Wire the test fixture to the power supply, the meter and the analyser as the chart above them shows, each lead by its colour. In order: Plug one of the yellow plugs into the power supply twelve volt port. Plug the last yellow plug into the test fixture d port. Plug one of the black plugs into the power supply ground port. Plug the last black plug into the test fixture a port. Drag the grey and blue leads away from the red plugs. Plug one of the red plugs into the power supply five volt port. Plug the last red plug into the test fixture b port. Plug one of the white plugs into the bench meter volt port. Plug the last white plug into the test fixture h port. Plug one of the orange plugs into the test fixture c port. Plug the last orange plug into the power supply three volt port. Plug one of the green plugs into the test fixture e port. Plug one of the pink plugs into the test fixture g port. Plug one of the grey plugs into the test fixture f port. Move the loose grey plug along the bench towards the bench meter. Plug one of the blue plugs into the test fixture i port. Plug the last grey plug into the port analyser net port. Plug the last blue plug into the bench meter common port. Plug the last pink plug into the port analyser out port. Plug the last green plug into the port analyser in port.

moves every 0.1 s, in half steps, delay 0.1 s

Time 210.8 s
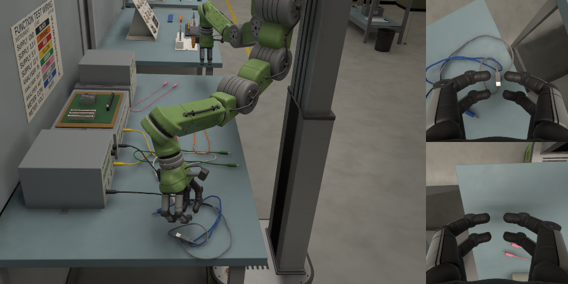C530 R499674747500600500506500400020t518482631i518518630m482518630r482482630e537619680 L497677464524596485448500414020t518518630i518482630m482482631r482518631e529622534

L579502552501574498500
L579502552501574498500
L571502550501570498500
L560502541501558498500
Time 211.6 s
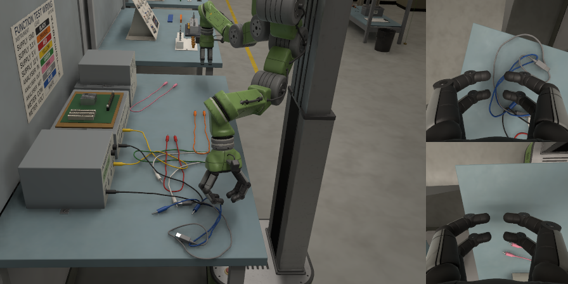C530 R500674747500600500506500400020t518482631i518518630m482518630r482482630e537619680 L517677479510596472405500468020t518518630i518482630m482482631r482518631e550627561

L501500498
hold
L501504498500506500500t500499500i500501500m500502499r500499500
L496512495503522499500t500495498i500508497m500508496r500492497
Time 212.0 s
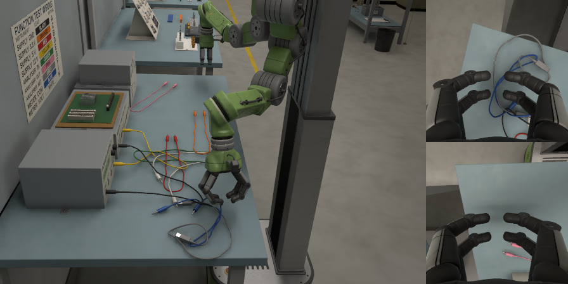C530 R499674747500600500506500400020t518482631i518518630m482518630r482482630e537619680 L517677478509596472405500470020t518518630i518482630m482482631r482518630e550627561

L490522490506538501500t500499499i500502499m500502499r500498499
L486530485508554502500t500494497i500509496m500509496r500491496
L482538483509562501500t500501501i500497502m500497502r500502502
L479538484509566501500i500497502m500497502
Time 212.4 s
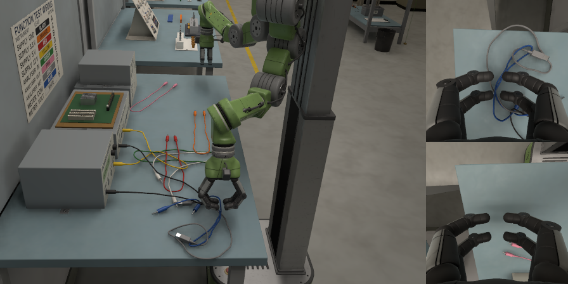C530 R499674747500600500506500400020t518482631i518518630m482518630r482482630e537619680 L514683476500597476400501505009t518513628i518489628m482489628r482511628e549628559

L482542487507562500500
L489548491504548500500
L493552496503530499500r500501500
L497546498
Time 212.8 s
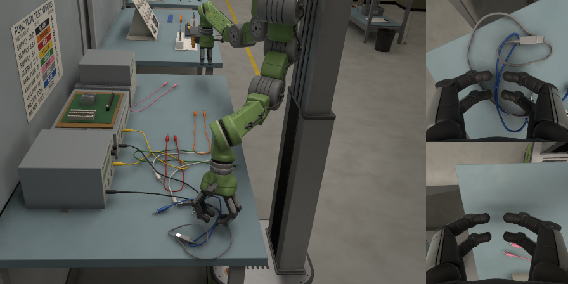C530 R499674747500600500506500400020t518482631i518518630m482518630r482482630e537619680 L511692474493598481407501537016t518516630i518484630m482484630r482515631e548629556

L500536500500504500500
L502520501
hold
Lr500501501
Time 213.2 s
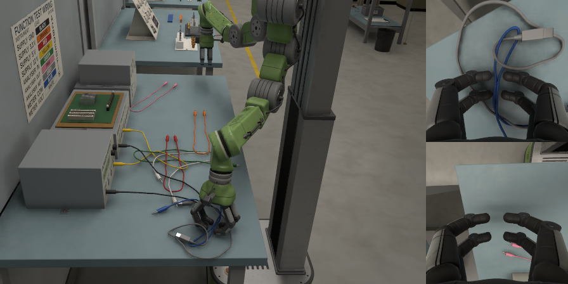C530 R499674747500600500506500400020t518482631i518518630m482518630r482482630e537619680 L510698474493598482409501540016t518516630i518484630m482484630r482515630e548631554

hold
hold
Lm500499501
hold
Lr500502502
Lm500499502
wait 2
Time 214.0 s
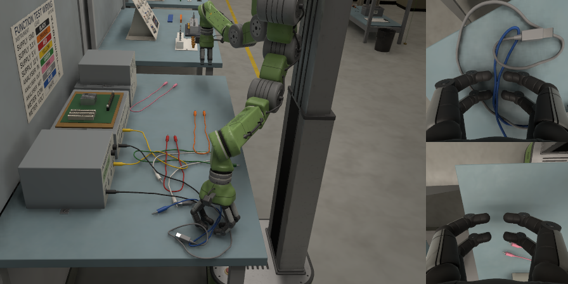C530 R499674747500600500506500400020t518482631i518518630m482518630r482482630e537619680 L510698474493598482408501540016t518516630i518484630m482484630r482515630e548631554

hold
L502504501r500503502
Lm500498502
hold
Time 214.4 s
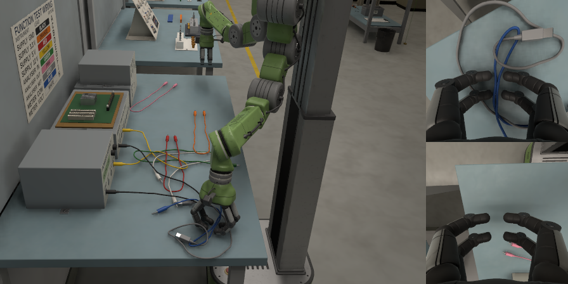C530 R499674747500600500506500400020t518482631i518518630m482518630r482482630e537619680 L510698474493598482409501540016t518516630i518484630m482485630r482515630e548631554

hold
hold
hold
Lm500497502r500503503
hold
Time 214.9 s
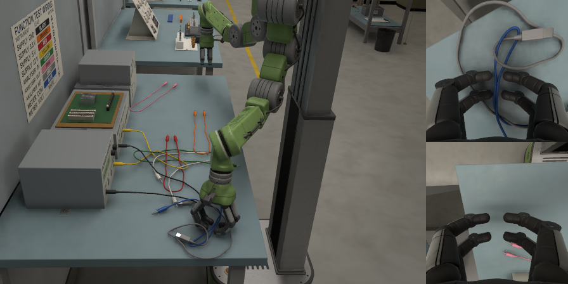C530 R499674747500600500506500400020t518482631i518518630m482518630r482482630e537619680 L510698474493598482409501540016t518516630i518484630m482485630r482515630e548631554

hold
hold
Lr500504502
hold
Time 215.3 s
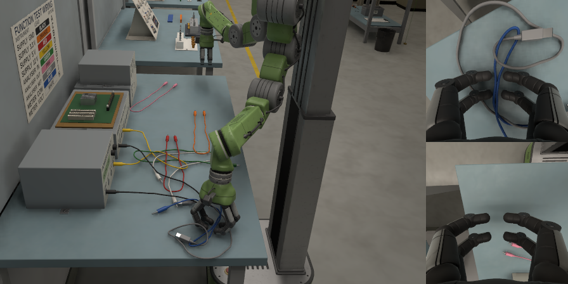C530 R499674747500600500506500400020t518482631i518518630m482518630r482482630e537619680 L510697474493598482409501540016t518516630i518484630m482484631r482515631e548631554

hold
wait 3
Lr500504502
Lt500497500i500503500m500501501r500499501
L502502501t500495500i500505500m500505500r500496500
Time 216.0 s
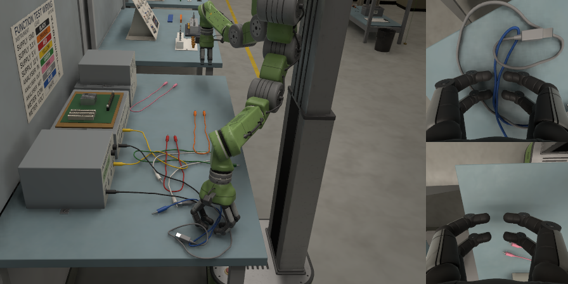C530 R499674747500600500506500400020t518482631i518518630m482518630r482482630e537619680 L510697474493598482409501540015t518516630i518485631m482484631r482516630e548631554

Lr500495500
Lt500496500i500505500m500505500r500495500
Lt500497500i500505500m500505500r500495500
Lt500497500i500505500m500505500r500496500
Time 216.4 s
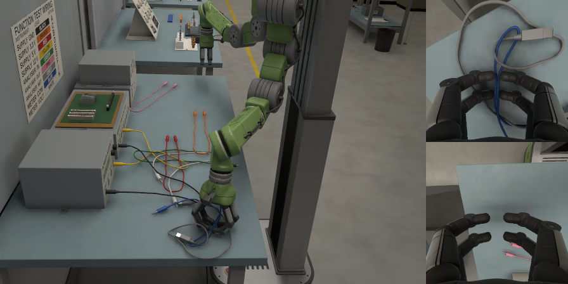C530 R499674747500600500506500400020t518482631i518518630m482518630r482482630e537619680 L510698474493598482408501540004t518510630i518491631m482490630r482510630e548631555

Lt500496500i500505500m500505500r500496500
Lt500496500i500505500m500505500r500495500
L503498499500498500500t500496500i500505500m500501500r500499500
L513490494500486500500t500495499i500506499
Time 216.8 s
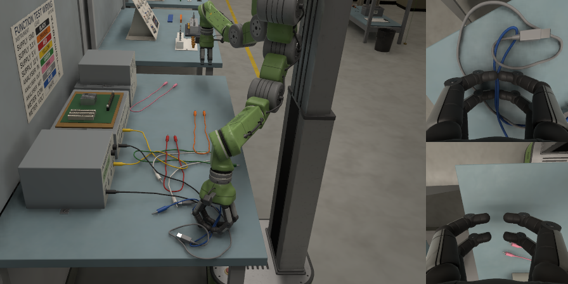C530 R499674747500600500506500400020t518482631i518518630m482518630r482482630e537619680 L511697474493598482408501540000t518508632i518494632m482491632r482510631e548631555

L526480487500472500500t500496497i500507495m500507496r500493496
L535472483500464500500t500488491i500518486m500518488r500482488
L542468483502460501500t500482485i500527476m500527479r500473479
L547470483503460499500t500479483i500530473m500529476r500471476
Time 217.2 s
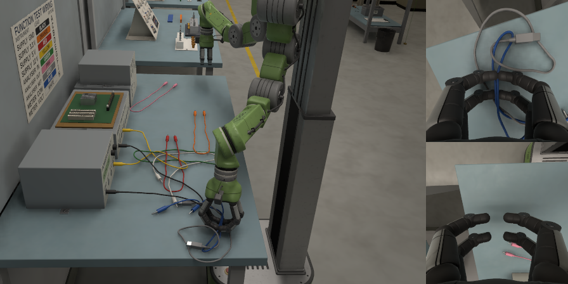C530 R499674747500600500506500400020t518482631i518518630m482518630r482482630e537619680 L516693471496598481402501521000t518507631i518494632m482492631r482509630e548630554

L550472480504460500500i500530473m500529476
L552478477507460500500t500479482i500530472m500526478r500475479
L557482477507460500500i500531471r500474478
L559484478507460500500m500527477r500473478
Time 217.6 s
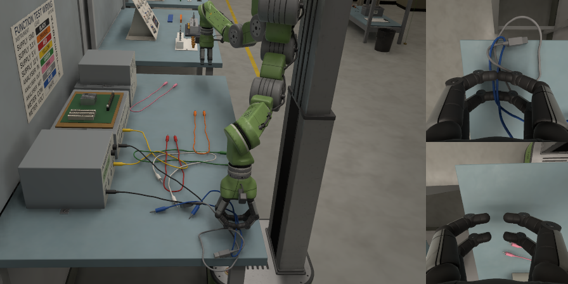C530 R499674747500600500506500400020t518482631i518518630m482518630r482482630e537619680 L528688467502599485401500489000t518507631i518494632m482496629r482505628e548628550

L559484478507460500500t500478481i500532470m500527476r500473477
L559484478508460502500
L559484481508462502500
L561486482506462501500r500472476
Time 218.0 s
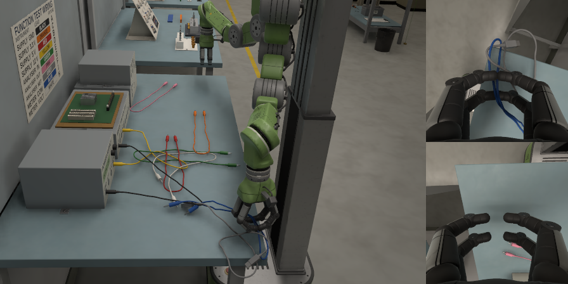C530 R499674747500600500506500400020t518482631i518518630m482518630r482482630e537619680 L540685463504600491408500461000t519506631i518494632m482496629r482505629e549626544

L561486482505464503500
L558488483505466503500
L557488482503472502500m500527475
L541492484503484502500
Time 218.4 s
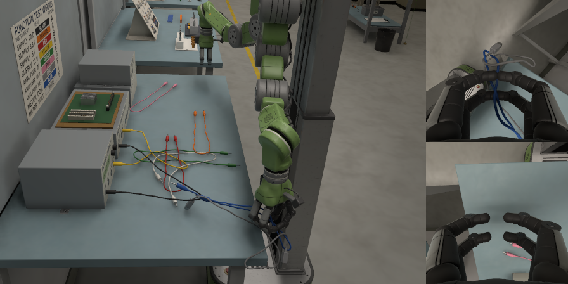C530 R499675747500600500507500400020t518482631i518518630m482518630r482482630e537619680 L550682460504600496420500440000t518506631i518494632m482496629r482505629e551625539

L517500494502494501500
hold
hold
hold
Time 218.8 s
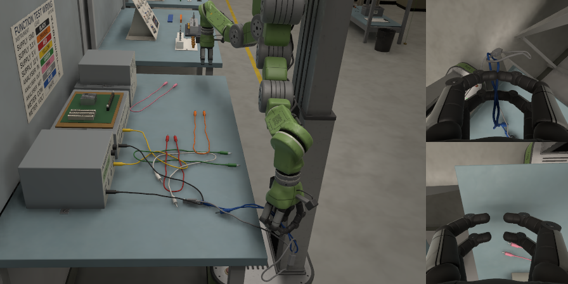C530 R500674747500600500507500400020t518482631i518518630m482518630r482482630e537619680 L553682459503600497422500438000t518506631i518494632m482496629r482505629e552625538

L498498503
hold
hold
hold
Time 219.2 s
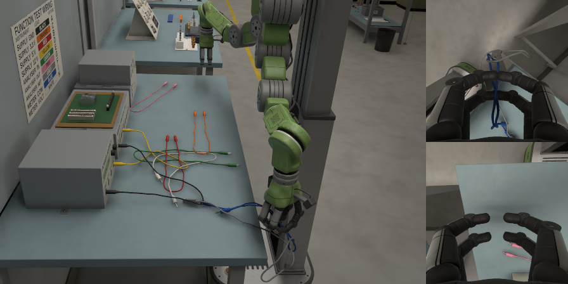C530 R499674747500600500506500400020t518482631i518518630m482518630r482482630e537619680 L552682459503600496422500438000t518506631i518494632m482496629r482505629e552625538

hold
hold
hold
hold
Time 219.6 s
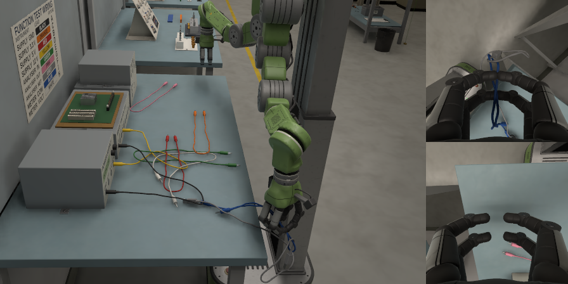C530 R499674747500600500506500400020t518482631i518518630m482518630r482482630e537619680 L552682459503600496422500438000t518506631i518494632m482496629r482505629e552625538

hold
hold
hold
hold
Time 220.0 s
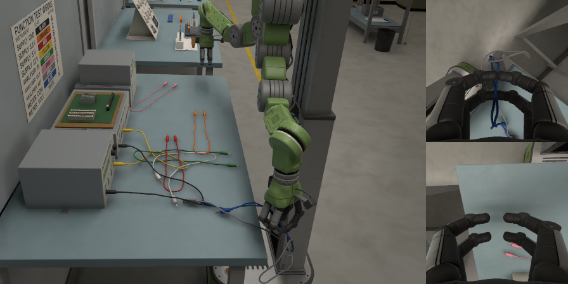C530 R499674747500600500506500400020t518482631i518518630m482518630r482482630e537619680 L553682459503600496422500438000t518506631i518494632m482496629r482505629e552625538

hold
hold
hold
hold
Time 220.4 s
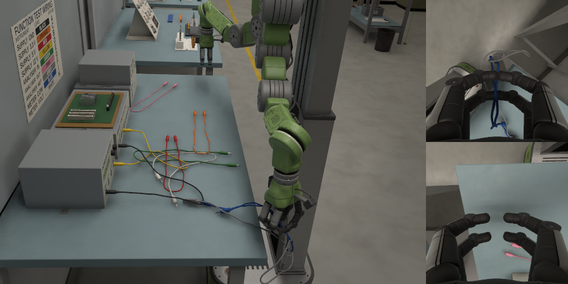C530 R499674747500600500506500400020t518482631i518518630m482518630r482482630e537619680 L552682459503600496422500438000t518506631i518494632m482496629r482505629e552625538

hold
L503496499
L506480494500494500500
L510462490500488500500
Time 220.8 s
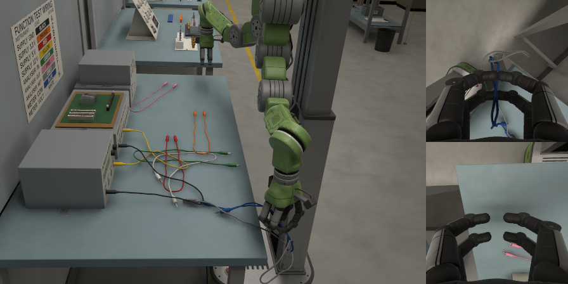C530 R499674747500600500506500400020t518482631i518518630m482518630r482482630e537619680 L553681459503600497423501437000t518506631i518494632m482496629r482505629e552624538

L515444486500484500500
L516434484500482500500
L510428483500480500500
L497432485502480501500
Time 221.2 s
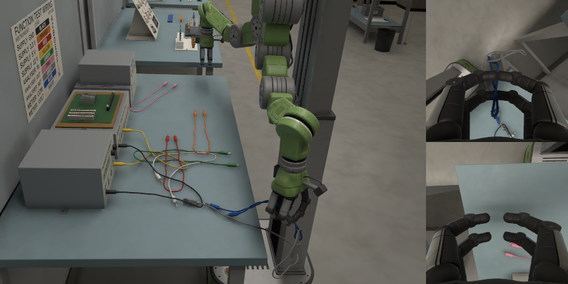C530 R499674747500600500506500400020t518482631i518518630m482518630r482482630e537619680 L555668456504600497431500427000t518506631i518494632m482496629r482505629e553619534

L482434487502482501500
L468438491503482502500
L460440493502482504500
L459442495502482504500
